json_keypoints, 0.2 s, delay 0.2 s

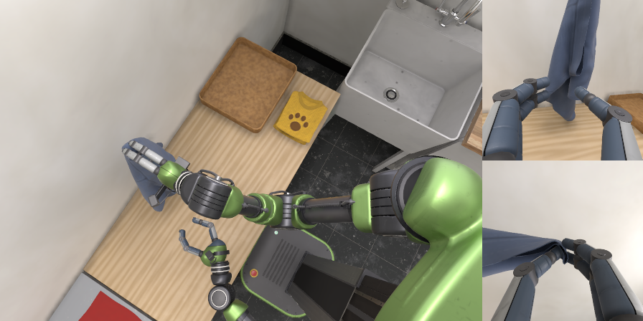R 643 -53 665, 100 -2 5, -5 0 100, 0, tips 0 -5 146, 12 7 148, -12 6 147. L 479 49 339, 97 -25 -1, -25 -97 0, 37, tips 0 27 145, 12 -27 146, -12 -27 146. Base. Camera 319 -15 1373, 12 -20 -97, -86 -51 0
{"right": {"points": [522.8, -50.7, 658.9, 643.1, -53.3, 654.6, 642.2, -53.4, 674.6], "thumb": [0.0, -5.4, 146.1], "index": [11.5, 7.4, 147.6], "middle": [-11.5, 5.9, 146.6]}, "left": {"points": [362.6, 79.2, 340.2, 471.7, 21.7, 338.7, 485.9, 77.0, 338.9], "thumb": [0.0, 27.2, 144.9], "index": [11.5, -27.0, 146.3], "middle": [-11.5, -27.0, 146.2]}, "base": [0.0, 0.0, 0.000]}

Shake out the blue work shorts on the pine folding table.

{"right": {"points": [522.6, -27.1, 659.6, 641.2, -47.7, 655.8, 640.1, -47.5, 675.8], "thumb": [0.0, 26.6, 124.4], "index": [11.5, -18.8, 133.0], "middle": [-11.5, -17.3, 133.0]}, "left": {"points": [356.9, 49.0, 325.2, 471.9, 6.0, 325.8, 479.4, 58.3, 325.9], "thumb": [0.0, 23.2, 144.8], "index": [11.5, -24.3, 146.1], "middle": [-11.5, -24.0, 146.1]}, "base": [0.0, 0.2, 0.000]}
